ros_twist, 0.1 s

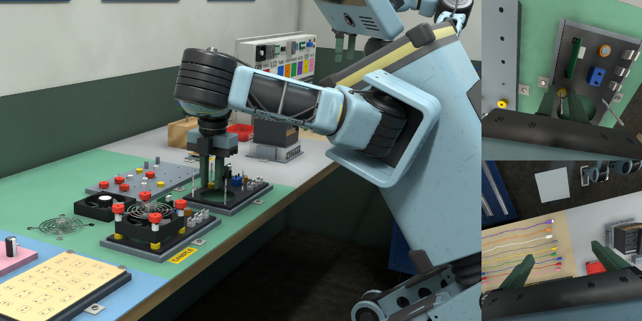R 376 -480 273, 0 0 -100, 0 100 0, 110. L 464 195 29, 0 0 -100, -100 1 0, 26. Base. Camera -185 1335 470, 43 -86 -28, -89 -46 4

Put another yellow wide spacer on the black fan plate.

right_twist: {linear: {x: 0.000, y: 0.000, z: 0.000}, angular: {x: 0.00, y: 0.00, z: 0.00}}
right_gripper: {position: 0.110}
left_twist: {linear: {x: 0.003, y: 0.003, z: 0.113}, angular: {x: 0.00, y: 0.00, z: 0.00}}
left_gripper: {position: 0.026}
cmd_vel: {linear: {x: 0.000, y: 0.000}, angular: {z: 0.00}}
